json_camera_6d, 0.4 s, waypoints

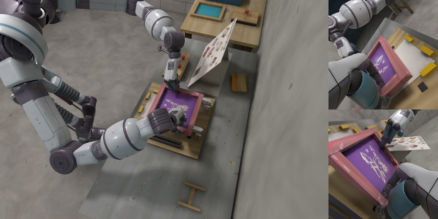R 80 92 1025, 33 62 71, 35 -78 53, 8, tips 23 37 153, 25 76 155, 9 55 79. L 66 -117 1168, 33 64 69, 33 -77 55, 8, tips 22 -37 153, 24 -77 154, 9 -56 79. Base. Camera 997, 0 -57 -82
{"right": {"position": [0.080, 0.092, 1.025], "rotation": [-0.880, -0.073, 0.470, 0.346, -0.777, 0.525], "gripper": 0.008, "thumb": [0.023, 0.037, 0.153], "index": [0.025, 0.076, 0.155], "middle": [0.009, 0.055, 0.079]}, "left": {"position": [0.066, -0.117, 1.168], "rotation": [-0.882, -0.048, 0.469, 0.333, -0.768, 0.547], "gripper": 0.008, "thumb": [0.022, -0.037, 0.153], "index": [0.024, -0.077, 0.154], "middle": [0.009, -0.056, 0.079]}, "base": [0.000, 0.000, 0.000]}

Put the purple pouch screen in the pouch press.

{"right": {"position": [0.086, 0.092, 1.049], "rotation": [-0.878, -0.077, 0.473, 0.351, -0.776, 0.524], "gripper": 0.000, "thumb": [0.024, 0.060, 0.145], "index": [0.028, 0.054, 0.146], "middle": [0.009, 0.055, 0.079]}, "left": {"position": [0.075, -0.117, 1.192], "rotation": [-0.882, -0.049, 0.469, 0.333, -0.769, 0.546], "gripper": 0.000, "thumb": [0.024, -0.061, 0.146], "index": [0.028, -0.055, 0.147], "middle": [0.009, -0.056, 0.079]}, "base": [0.000, 0.000, 0.000]}
